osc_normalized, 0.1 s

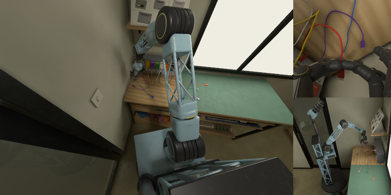R 809 99 919, 12 3 -99, -45 89 -3, 0, tips 0 -12 158, 30 82 178, 0 7 161, -30 82 178. Base. Camera 11 189 1626, 56 -12 -82, -21 -98 0

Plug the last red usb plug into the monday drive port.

[0.071, -0.021, 0.019, -0.014, 0.001, -0.201, 1.00, 0.000, 0.000, 0.000, 0.000, 0.000, 0.000, 0.000, 0.000, 0.000, 0.000, 0.000, 0.000, 0.000, 0.000, 0.000]
